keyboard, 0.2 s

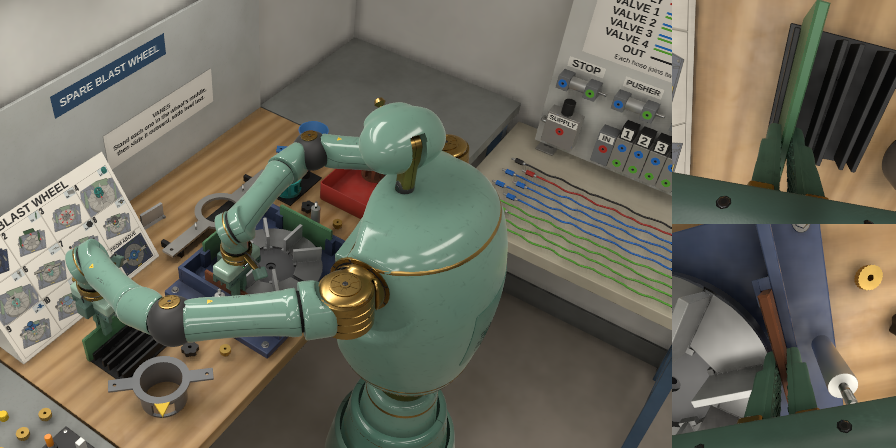R -155 1374 1216, 0 100 0, -57 0 -82, 8. L -442 1387 1114, 0 100 0, 82 0 -57, 8. Base. Camera 1438, 3 69 73, 100 -5 0

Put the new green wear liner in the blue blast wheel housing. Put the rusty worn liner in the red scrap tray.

R> r11 w1 x8 L> r11 x8
